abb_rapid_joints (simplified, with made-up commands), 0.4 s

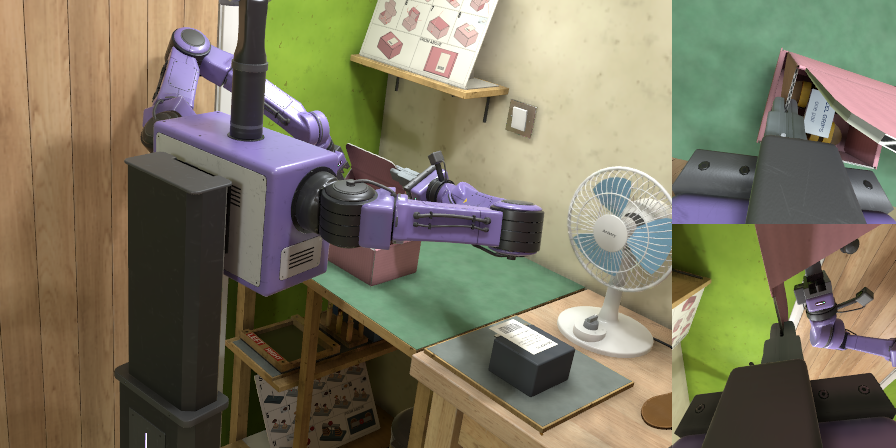R joints 94 55 73 107 31 -38 45, 517 -27 272, 16 99 0, -88 14 -45, 2. L joints 132 42 45 123 -94 -58 100, 532 152 174, 57 -7 -82, -5 -100 5, 2. Torso joints 816. Base. Camera -941 -1041 864, 72 58 -38, 66 -75 10
T_ROB_R: MoveAbsJ [93.6,55.0,72.8,106.5,31.3,-37.9,45.3], v10, fine, tool0;
T_ROB_R: g_MoveTo 2.0;
T_ROB_L: MoveAbsJ [131.5,42.2,44.6,122.7,-94.3,-57.8,99.6], v10, fine, tool0;
T_ROB_L: g_MoveTo 2.0;
Set_torso [816.4];
Set_base [0.0,0.0,0.0];

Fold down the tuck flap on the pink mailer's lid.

T_ROB_R: MoveAbsJ [93.6,55.0,72.7,106.4,31.3,-38.1,45.6], v10, fine, tool0;
T_ROB_R: g_MoveTo 0.0;
T_ROB_L: MoveAbsJ [131.5,42.4,44.6,122.6,-94.0,-57.5,99.2], v10, fine, tool0;
T_ROB_L: g_MoveTo 25.4;
Set_base [-0.1,0.0,0.0];
